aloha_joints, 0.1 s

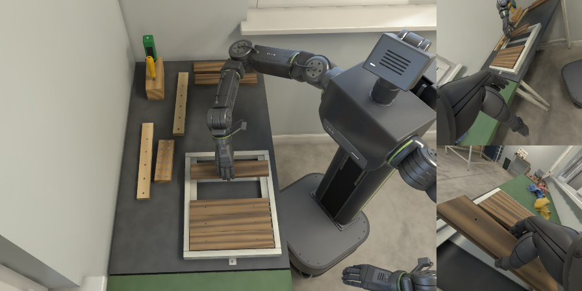R joints 45 67 -58 117 90 -55 -17, 423 -191 867, -13 7 -99, 50 86 0, 54, tips 13 8 105, 17 74 106, 3 74 105, -11 74 103, -23 72 91. L joints 115 108 -112 128 109 -67 -42, 332 341 956, 0 0 -100, -50 87 0, 81, tips 13 10 103, 18 -89 104, 3 -90 105, -11 -90 102, -24 -88 86. Torso joints 684. Base. Camera 792 322 1993, -28 -46 -84, -85 53 0
[2.002, 1.886, -1.953, 2.237, 1.910, -1.173, -0.742, 1.00, 0.013, 0.010, 0.103, 0.018, -0.089, 0.104, 0.003, -0.090, 0.105, -0.011, -0.090, 0.102, -0.024, -0.088, 0.086, 0.792, 1.167, -1.004, 2.047, 1.563, -0.968, -0.297, 0.67, 0.013, 0.008, 0.105, 0.017, 0.074, 0.106, 0.003, 0.074, 0.105, -0.011, 0.074, 0.103, -0.023, 0.072, 0.091, 0.684, 0.000, 0.000, 0.000]

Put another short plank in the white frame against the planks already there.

[2.002, 1.888, -1.953, 2.238, 1.910, -1.174, -0.742, 1.00, 0.013, 0.010, 0.103, 0.018, -0.089, 0.104, 0.003, -0.090, 0.105, -0.011, -0.090, 0.102, -0.024, -0.088, 0.086, 0.826, 0.997, -1.040, 1.961, 1.447, -0.993, -0.219, 0.48, 0.013, 0.038, 0.099, 0.018, 0.057, 0.104, 0.003, 0.065, 0.104, -0.010, 0.070, 0.102, -0.024, 0.072, 0.091, 0.685, 0.000, 0.000, 0.000]
